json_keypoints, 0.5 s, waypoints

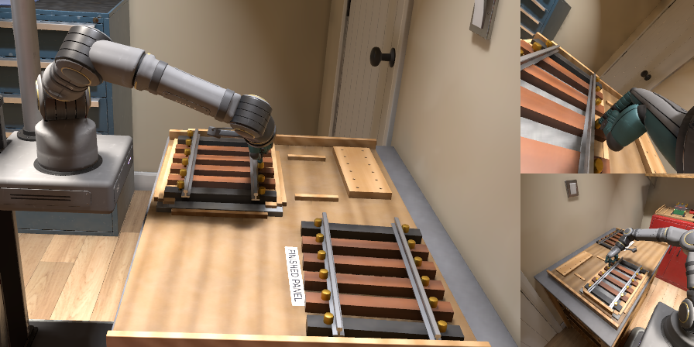R 488 -97 75, 3 29 -96, 34 90 28, 0, tips 18 37 67, 14 42 105, 5 37 63. Base. Camera 421 -1274 578, 5 91 -41, 100 -3 6
{"arm": {"points": [483.8, -131.8, 189.3, 484.4, -106.0, 71.7, 491.2, -88.1, 77.4], "thumb": [18.0, 36.9, 67.4], "index": [14.1, 42.1, 105.2], "middle": [5.2, 36.8, 62.9]}, "base": [0.0, 0.0, 0.000]}

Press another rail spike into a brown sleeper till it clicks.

{"arm": {"points": [483.7, -133.7, 176.2, 483.3, -109.0, 58.4, 490.1, -91.0, 63.8], "thumb": [17.9, 37.3, 67.6], "index": [14.4, 39.1, 104.5], "middle": [5.5, 36.9, 63.3]}, "base": [0.1, 0.1, 0.000]}
